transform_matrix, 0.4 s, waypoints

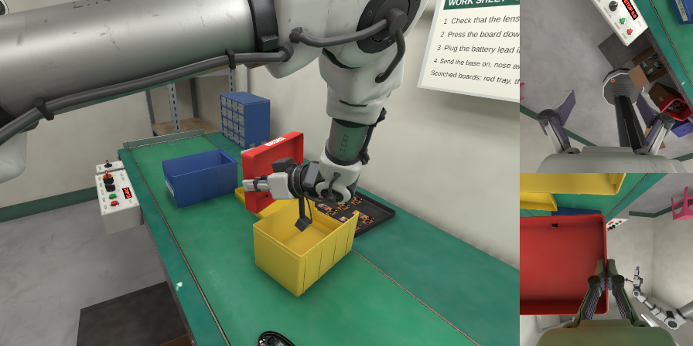R 538 -388 222, 39 85 -36, -91 42 0, 2. L 563 247 374, 0 0 -100, 0 -100 0, 96. Camera -9 -546 531, 87 22 -44, 24 -97 -1
right matrix: -0.157 -0.906 0.392 0.538 -0.328 0.422 0.845 -0.388 -0.932 0.004 -0.364 0.222; gripper: 0.002
left matrix: 1.000 0.000 -0.003 0.563 0.000 -1.000 0.000 0.247 -0.003 0.000 -1.000 0.374; gripper: 0.096

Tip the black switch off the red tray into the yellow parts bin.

right matrix: -0.088 -0.856 0.509 0.502 -0.139 0.517 0.845 -0.451 -0.986 0.003 -0.165 0.217; gripper: 0.000
left matrix: 1.000 0.000 -0.001 0.563 0.000 -1.000 0.001 0.247 -0.001 -0.001 -1.000 0.374
